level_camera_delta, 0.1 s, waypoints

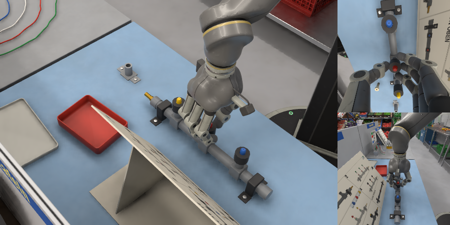R 116 767 626, 0 100 0, -84 0 -55, 27, tips 0 -22 175, 30 15 175, 0 27 179, -30 15 175. Camera 865, 2 76 65, 100 -3 0

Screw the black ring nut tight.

R499500497500600500486t500512496i500500500m500487496r500500500
